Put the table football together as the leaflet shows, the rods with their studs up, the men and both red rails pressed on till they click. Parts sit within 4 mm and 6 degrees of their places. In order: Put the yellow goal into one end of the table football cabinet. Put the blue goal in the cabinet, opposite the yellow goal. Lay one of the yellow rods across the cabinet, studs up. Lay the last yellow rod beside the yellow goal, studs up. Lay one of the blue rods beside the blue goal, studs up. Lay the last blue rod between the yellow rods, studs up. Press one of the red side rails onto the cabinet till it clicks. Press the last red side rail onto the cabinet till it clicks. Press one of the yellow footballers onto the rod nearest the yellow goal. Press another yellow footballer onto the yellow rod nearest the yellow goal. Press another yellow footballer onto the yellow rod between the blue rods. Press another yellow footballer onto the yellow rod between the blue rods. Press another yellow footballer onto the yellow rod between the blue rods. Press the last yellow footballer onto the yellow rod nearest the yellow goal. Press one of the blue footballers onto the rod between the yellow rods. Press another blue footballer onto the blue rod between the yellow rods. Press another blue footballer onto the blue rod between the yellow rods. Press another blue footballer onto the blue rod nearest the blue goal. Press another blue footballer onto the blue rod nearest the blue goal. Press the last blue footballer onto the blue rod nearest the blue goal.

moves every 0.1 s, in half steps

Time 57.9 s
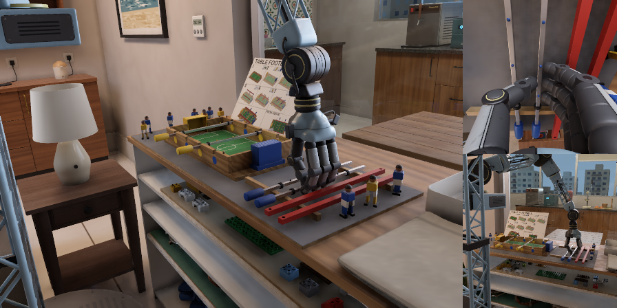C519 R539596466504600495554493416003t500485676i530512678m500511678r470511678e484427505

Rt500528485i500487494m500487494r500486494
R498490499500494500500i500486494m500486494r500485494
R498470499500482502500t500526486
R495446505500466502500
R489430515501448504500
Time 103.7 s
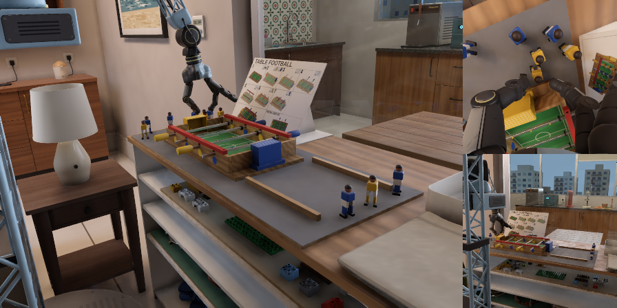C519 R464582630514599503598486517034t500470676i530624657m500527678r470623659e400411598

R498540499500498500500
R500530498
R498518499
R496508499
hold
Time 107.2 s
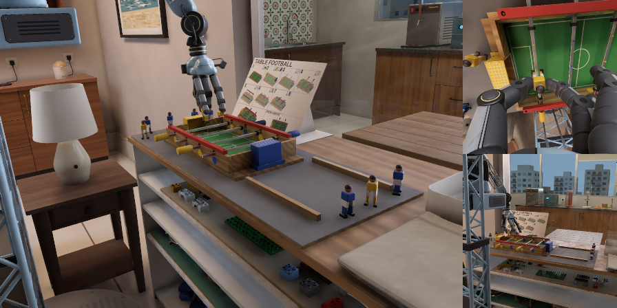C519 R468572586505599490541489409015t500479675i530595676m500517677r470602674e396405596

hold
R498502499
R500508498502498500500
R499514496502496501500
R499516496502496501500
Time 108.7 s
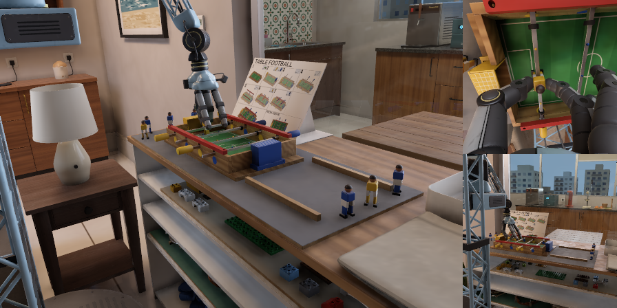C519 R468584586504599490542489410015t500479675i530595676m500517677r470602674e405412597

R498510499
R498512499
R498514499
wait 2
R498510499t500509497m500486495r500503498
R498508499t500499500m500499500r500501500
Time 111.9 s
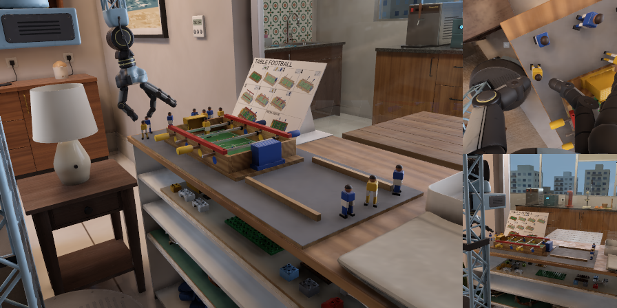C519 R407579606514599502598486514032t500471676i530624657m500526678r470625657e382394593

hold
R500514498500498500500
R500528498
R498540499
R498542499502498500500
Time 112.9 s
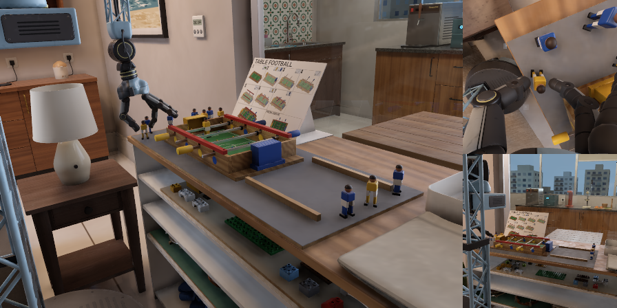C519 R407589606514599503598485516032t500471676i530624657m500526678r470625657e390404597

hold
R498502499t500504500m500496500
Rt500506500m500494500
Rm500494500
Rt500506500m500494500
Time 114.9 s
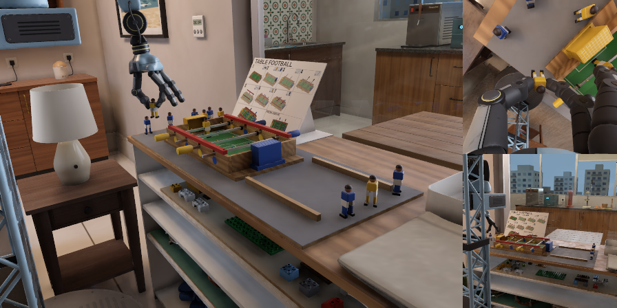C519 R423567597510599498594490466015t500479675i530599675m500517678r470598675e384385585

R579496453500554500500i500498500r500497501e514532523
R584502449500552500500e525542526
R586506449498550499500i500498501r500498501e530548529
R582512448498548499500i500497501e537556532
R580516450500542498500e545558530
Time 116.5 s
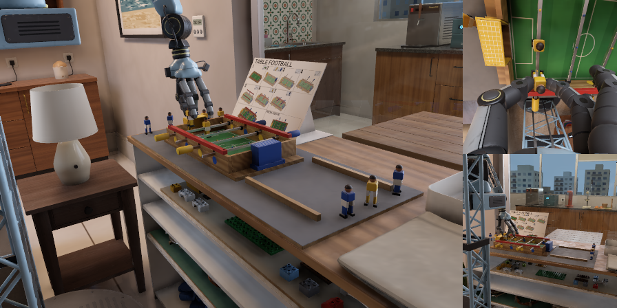C519 R455572578507599490553488416015t500479675i530594676m500517678r470595676e400396590

hold
hold
R500508498
R500512498502498500500
R500516498
R499516496
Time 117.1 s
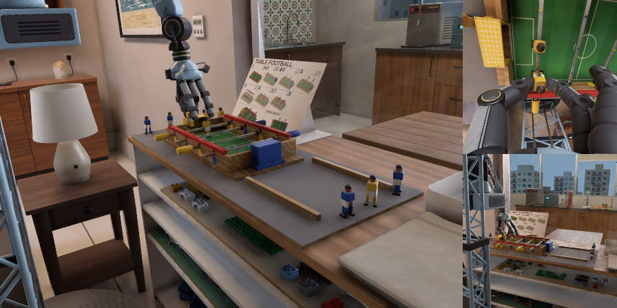C519 R456574578507599491554488417015t500479675i530594676m500517678r470595676e402397589

R497518497500500500500
R498520499
R498526499
R497530497
R497530497
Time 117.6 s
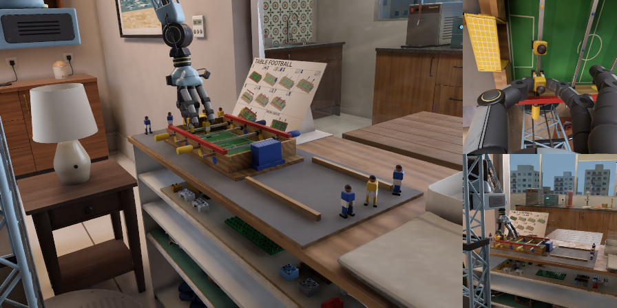C519 R456580578507599490554488417015t500479675i530594676m500517678r470595676e407401590

R497528497
R497524497
R499518496
R497514497
R497512497
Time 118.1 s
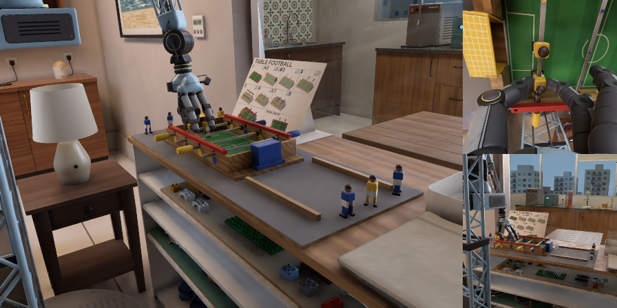C519 R456584578507599490554488417015t500479675i530594676m500517678r470595676e412404590

R497512497
R497514497
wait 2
R497510497t500509497m500485495
R497508497t500499500m500499500
R497506497m500500501
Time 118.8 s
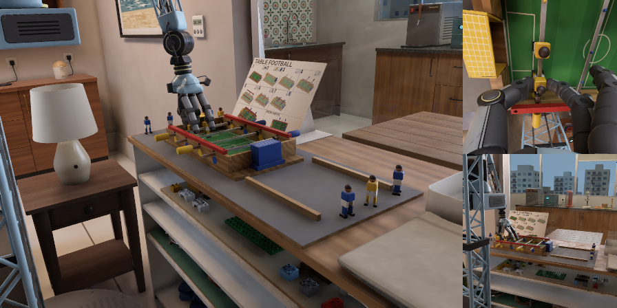C519 R456585578507599491554488417017t500478675i530594676m500519678r470595676e413404589

Rm500501500
R497504497t500499500
R497498497m500500499
R497478497502492500500t500495500i500502499m500504499r500502499
R498452499502482500500t500492500i500515492m500507499r500515492
R499424511502470501500t500494500i500517491m500507500r500517491
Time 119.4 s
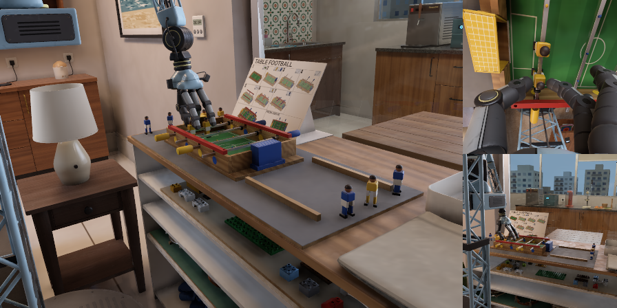C519 R456580579508599492559489420026t500474675i530598675m500523677r470599674e411399587

R499410527501458504500t500497500i500521488m500504500r500516490e423464507
R501418553500448502500i500517488r500516489e424474511
R505436575502442501500i500512491r500513490e443490513
R509456591502438501500e467508517
R510474596500438500500i500505496r500503497e487520520
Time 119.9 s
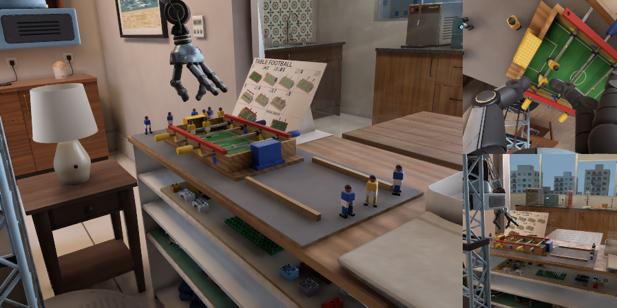C519 R457560594508600497590491456033t500471676i530621660m500527677r470621660e394387585

R509488599502436500500i500503497r500504496e505530521
R509498599502436500500i500502498e518536522
R511504598501436498500i500503497e527542524
R511510598503438497500r500503497e533548525
R509522599503440497500e539558529
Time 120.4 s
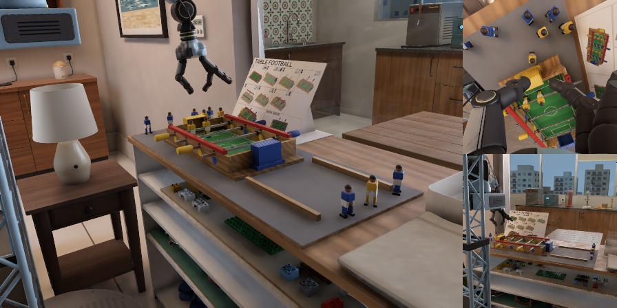C519 R460559621510599503599490514033t500471676i530622660m500527677r470621660e394391588

R510536596503442495500e545568532
R508560580503446495500r500503497e556582533
R503578561503454495500e564590531
R502576531503468495500r500503497e562580523
R501558510503480497500r500503497e555564515
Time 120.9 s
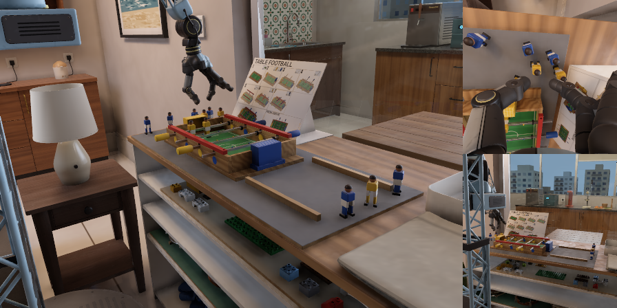C519 R462574640511599508582487556033t500471676i530622659m500527677r470619662e402406595

R500532498r500503497e543544507
R497512497502498500500r500503497e530530505
Rr500503497
Rr500504496
hold
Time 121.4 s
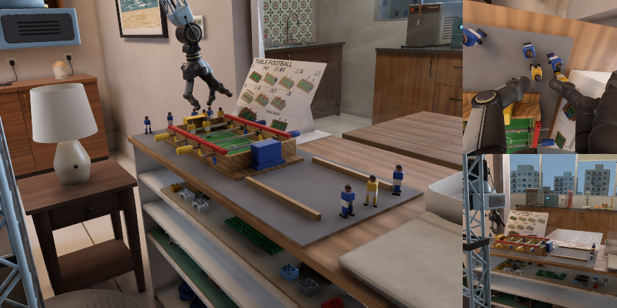C519 R462578640511599509580485559033t500471676i530622659m500527677r470615665e405408595

Rr500506495
R500500498
R500498498
Rr500505496
Rr500505496
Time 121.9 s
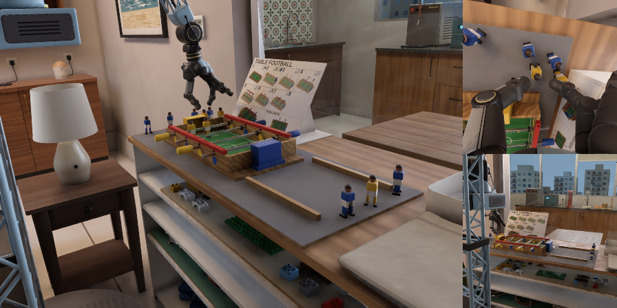C519 R463578640511599509580485559033t500471676i530622659m500527677r470619662e405408595

Rr500505496
Rr500504496
R497508497r500503497
R495520497
R496534499
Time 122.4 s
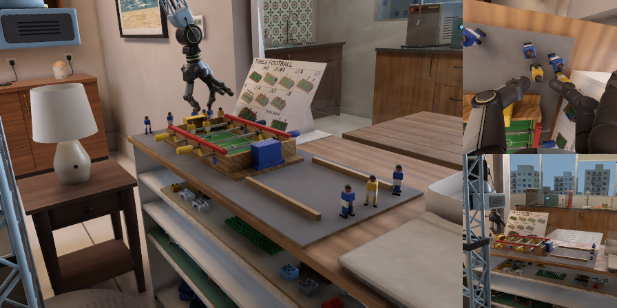C519 R462581640511599509580485559033t500471676i530622659m500527677r470624657e406409595

R498540499
R497538497
R498530499500498500500
R498520499
R498510499500500500500
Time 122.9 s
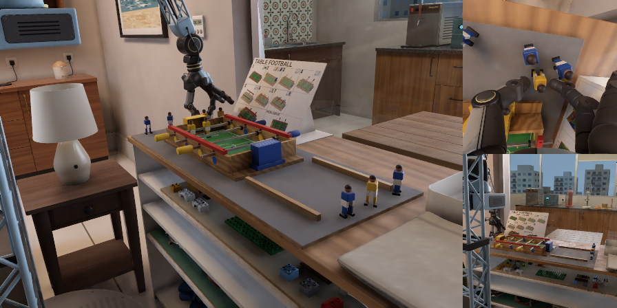C519 R462589640511599509579486560033t500471676i530622659m500527677r470625657e408416597

hold
hold
Rt500503500i500503497m500498500
Rt500504500m500496500
Rt500504500
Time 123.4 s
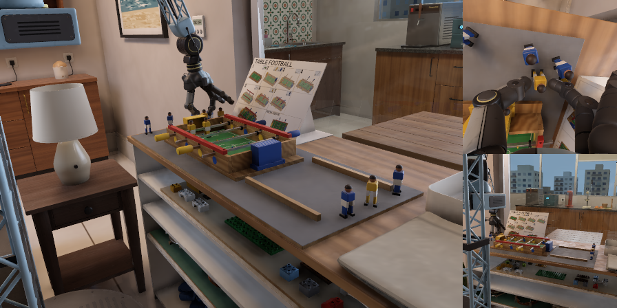C519 R462589640511599509579486559028t500473675i530622660m500525677r470625657e408416597

Rt500504501i500503497m500496501
Rt500504501m500496501
Rt500504500m500496500
Rt500506500m500495500
Rt500506500m500494500
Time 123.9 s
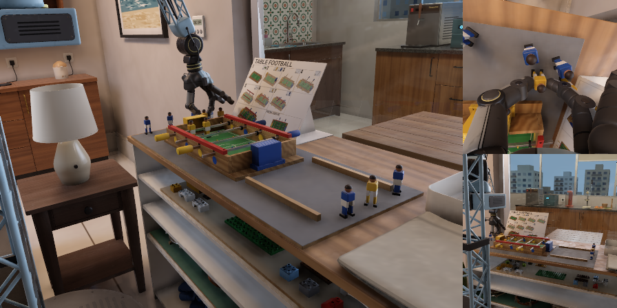C519 R462589640511599509579486559019t500479676i530621660m500520679r470625657e408416597

Rt500504499i500503497m500494498r500499501
Rt500510496i500500499m500483493r500494505
Rt500517492i500496503m500473487r500493506
Rt500518491i500494505m500472486r500492506
R500486498500498500500t500519491i500495504m500471486r500492506
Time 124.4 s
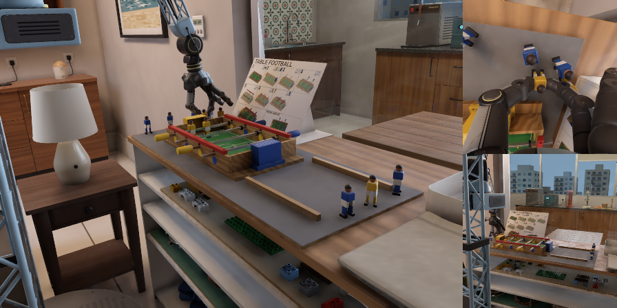C519 R462588640511599509579486559015t500480675i530613667m500518678r470617663e408416597

R500462498500492500500t500519492i500496503r500492506
R506436484498482500500i500496502m500471487r500492505
R517418463498472500500i500497502r500492505
R531420436496462501500i500498501r500492505
R540438415497456503500i500495503r500492505
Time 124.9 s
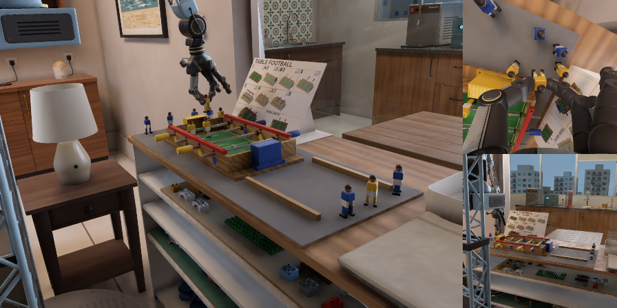C519 R467571631509599509562487577015t500480675i530608670m500518678r470605671e413401587

R545462404497454503500i500495503r500492505
R549478401497452503500i500495503r500493503
R547488401497452503500e597500428
R546496406499452502500
R544500408499452502500i500498501r500498501
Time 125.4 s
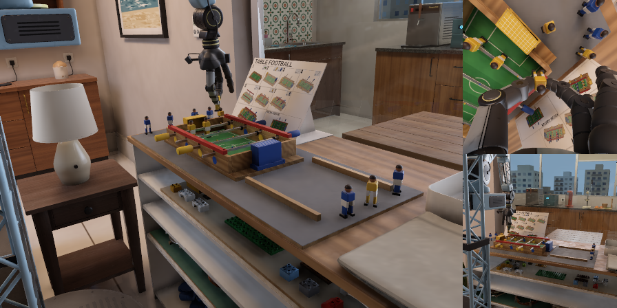C519 R480566606503599510523489597015t500480675i530603673m500518678r470596675e434391565

R544500406499452502500
R544500406500452502500
R544502406500452502500i500498501e580522419
R545502404500452502500e575526421
R547504403502454501500e573530413
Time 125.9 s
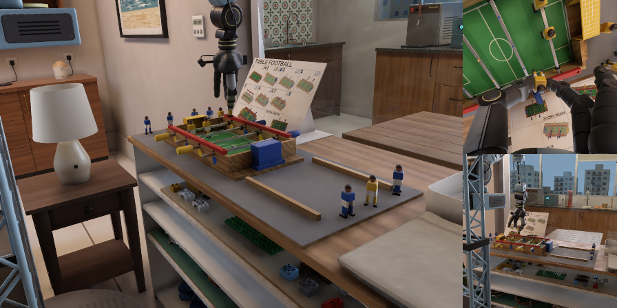C519 R492566581498599510479490597015t500480675i530600674m500518678r470595676e453390541

R550506398502456501500e571534407
R550510396502460501500e569538406
R548516399502464500500
R535524421502472500500
R522530451502482500500
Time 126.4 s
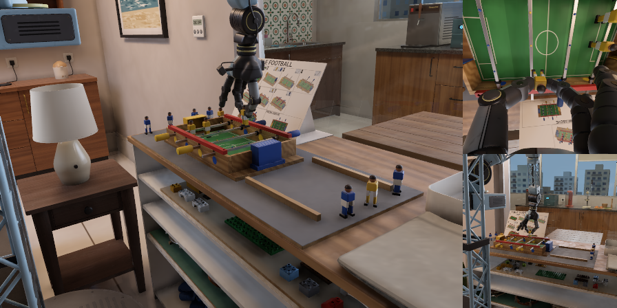C519 R504570557494599511449488585015t500480675i530600674m500518678r470595676e466394516

R509524479500492500500
hold
hold
hold
R500506500
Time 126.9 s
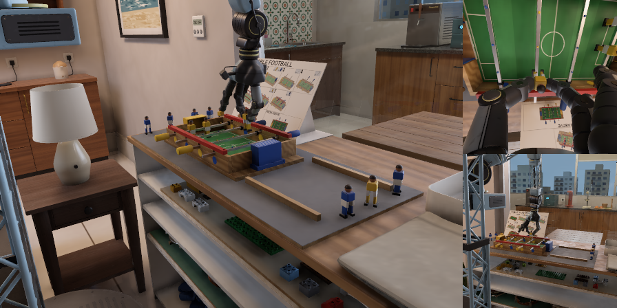C519 R505572555494599510447488584015t500480675i530600674m500518678r470595676e468396514

R500510502
R500512500500498498500
R498512499
R498516499500500500500
R498520500
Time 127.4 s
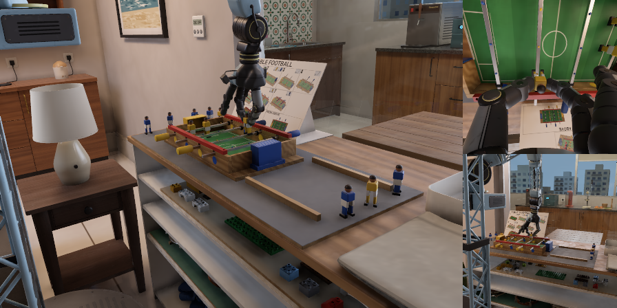C519 R505576555494599510447488584015t500480675i530600674m500518678r470595676e470399515

R498524499
R498526499
R498526499
R500526500
R498522499
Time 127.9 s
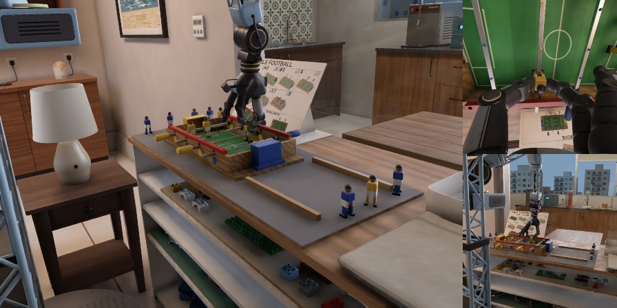C519 R506582555494599510447488584015t500480675i530600674m500518678r470595676e472404516

R498516499
R498510499
R498510499
R498510499
R498510499
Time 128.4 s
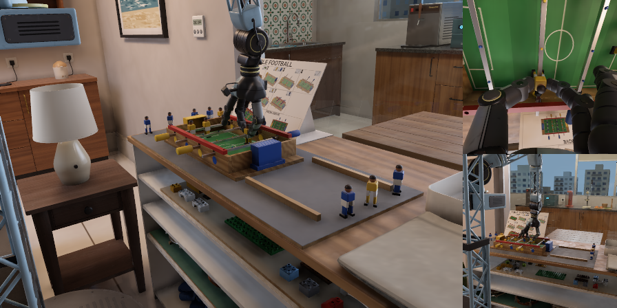C519 R506584555494599510447488584015t500480675i530600674m500518678r470595676e474407517

R498510499
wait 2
R498508499t500509497m500485495
R498506499t500499500m500499500
R498504499m500501500
Rt500499500
R498502500
R498496500t500499500m500500499
R498474499t500495500i500502499m500504500r500502499
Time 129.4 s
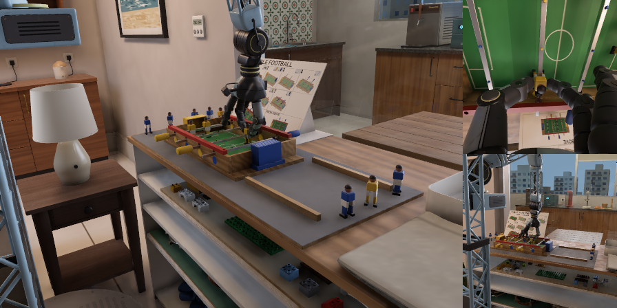C519 R506584556494599510447488584020t500478676i530600674m500521678r470595676e473406517

R498446499t500492500i500513492m500507500r500515492
R493412504500498500500i500515491m500506500r500517491
R484398519500496500500t500496500i500514491m500503500r500516490
R463424549500484498500t500499500i500511492r500516489
R442464579500472498500i500507494r500513490e474492569
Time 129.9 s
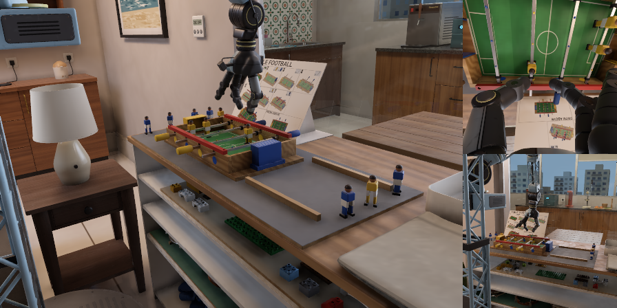C519 R502564560495599510442489581033t500471676i530617664m500527678r470615665e464390516

R427492595498462499500i500505495e483514587
R428500597498456499500i500505495r500503497e487522584
R431500592497454497500r500504496e489528577
R432500590499452496500e489530571
R433500592500450498500i500502499e491532568
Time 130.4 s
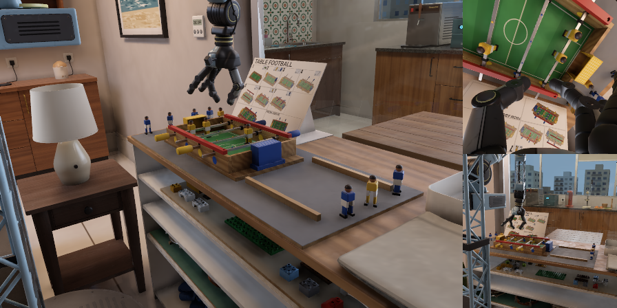C519 R484563585494600506415492552033t500471676i530624657m500527678r470621660e455389535

R433502592500448498500
R432502590500450498500
R430502590500452498500
R429502593500454500500
R432508590498458500500
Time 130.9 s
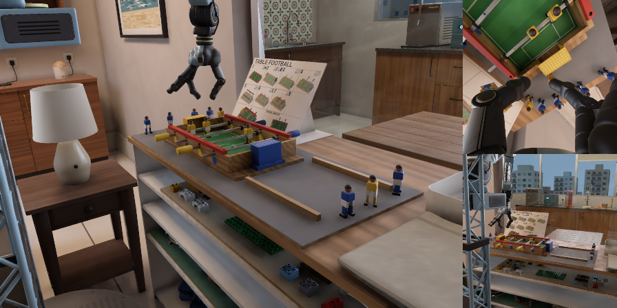C519 R466563610493600502401493509033t500471676i530625657m500527678r470621660e447392552

R445536574500466500500
R458566552500474500500
R478574526500484500500
R492560508
R497532497
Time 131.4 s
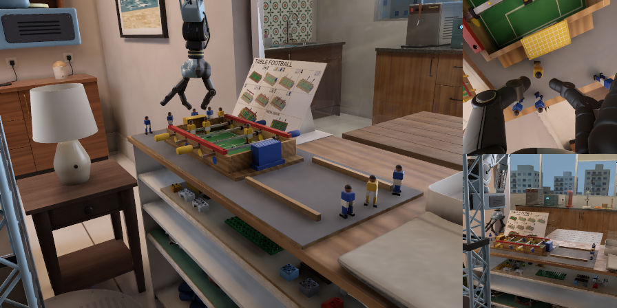C519 R457577622493600499401493489033t500471676i530625657m500527678r470621660e447405565

R499510496
hold
hold
R498514500
R500528500
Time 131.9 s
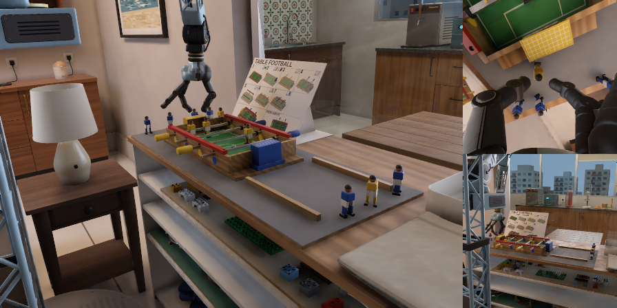C519 R458579622493600500401493489033t500471676i530625657m500527678r470621660e447407565

R500538500
R500540498
R498534499
R498526499
R498514499
